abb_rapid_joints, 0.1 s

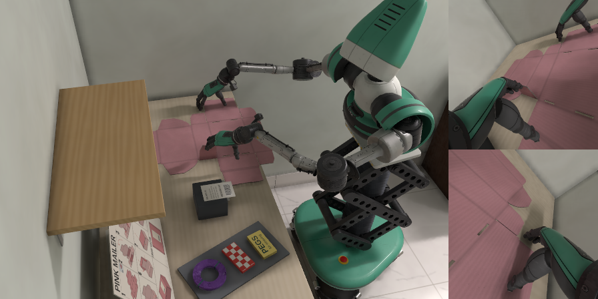R joints 33 50 -9 85 45 -68 2, 579 -462 17, -6 -10 -99, 100 -2 -6, 96, tips 15 -12 123, 21 106 124, 3 109 125, -13 107 122, -28 104 102. L joints 87 21 -85 81 64 -45 26, 605 -81 79, 5 -15 -99, -75 65 -14, 96, tips 15 12 123, 20 -106 124, 4 -106 125, -13 -107 122, -28 -104 102. Torso joints 200. Base. Camera 884 1207 1285, -16 -72 -67, -98 21 0
T_ROB_R: MoveAbsJ [32.5,50.4,-9.2,84.8,44.7,-68.2,1.5], vmax, fine, tool0;
T_ROB_R: g_MoveTo 96.0;
T_ROB_R: Set_thumb [14.7,-11.9,123.0];
T_ROB_R: Set_index [21.4,105.8,124.0];
T_ROB_R: Set_middle [3.3,109.1,125.1];
T_ROB_R: Set_ring [-12.5,106.7,121.6];
T_ROB_R: Set_little [-28.1,104.4,102.2];
T_ROB_L: MoveAbsJ [87.3,20.6,-85.1,80.9,64.3,-45.0,26.0], vmax, fine, tool0;
T_ROB_L: g_MoveTo 96.0;
T_ROB_L: Set_thumb [15.3,12.3,123.0];
T_ROB_L: Set_index [20.5,-105.7,124.2];
T_ROB_L: Set_middle [3.7,-106.2,124.9];
T_ROB_L: Set_ring [-12.5,-106.9,121.6];
T_ROB_L: Set_little [-28.1,-104.4,102.2];
Set_torso [199.5];
Set_base [0.0,0.0,0.0];

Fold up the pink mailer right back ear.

T_ROB_R: MoveAbsJ [30.0,50.9,-8.7,88.7,44.5,-69.5,4.0], vmax, fine, tool0;
T_ROB_R: Set_thumb [14.6,-11.7,123.4];
T_ROB_R: Set_index [21.1,105.6,124.3];
T_ROB_R: Set_middle [4.2,110.0,125.2];
T_ROB_R: Set_ring [-12.6,106.7,121.6];
T_ROB_R: Set_little [-28.2,104.3,102.2];
T_ROB_L: MoveAbsJ [87.0,29.0,-84.0,92.2,59.9,-45.3,31.2], vmax, fine, tool0;
T_ROB_L: Set_thumb [15.3,12.5,123.3];
T_ROB_L: Set_index [21.6,-105.8,124.2];
T_ROB_L: Set_middle [3.8,-105.7,124.9];
Set_base [0.2,-0.1,0.0];
